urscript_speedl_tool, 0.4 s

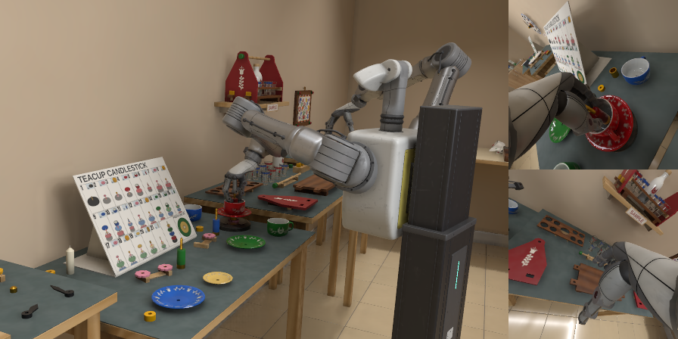R 365 239 2115, 0 100 0, -76 0 65, 104, tips 9 -10 133, 25 112 135, 7 113 135, -11 113 131. L -50 459 1854, -1 100 0, 77 0 64, 26, tips 15 -30 134, 25 -71 136, 7 -72 135, -11 -44 71. Base. Camera 570, 1 19 98, 100 -5 0

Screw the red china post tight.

speedl(in_tool([0.000, 0.000, 0.000, 0.00, 0.00, 0.00]), a=5) # right
rq_move(0) # right
set_thumb([0.000, 0.000, 0.000]) # right
set_index([0.000, 0.000, 0.000]) # right
set_middle([0.000, 0.000, 0.000]) # right
set_ring([0.000, 0.000, 0.000]) # right
speedl(in_tool([0.001, -0.001, 0.002, 0.00, 0.00, 1.09]), a=5) # left
rq_move(244) # left
set_thumb([0.001, -0.012, -0.004]) # left
set_index([-0.001, 0.009, -0.002]) # left
set_middle([0.000, 0.007, -0.001]) # left
set_ring([0.000, 0.000, 0.000]) # left
set_base([0.000, 0.000, 0.000])
